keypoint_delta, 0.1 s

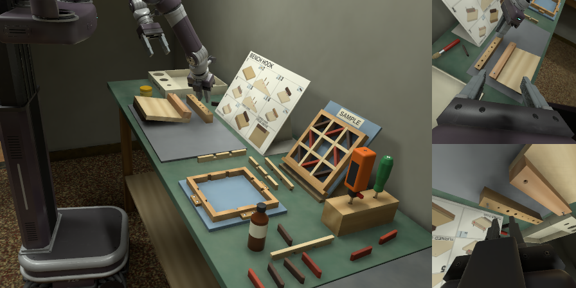R -14 536 1454, 15 88 45, -93 -3 37, 23. L -217 400 1607, 46 75 -48, -72 0 -69, 75. Base. Camera 637, 3 45 89, 100 -6 0

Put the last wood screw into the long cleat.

R518508479505497500505499500 L500500500 B500500500
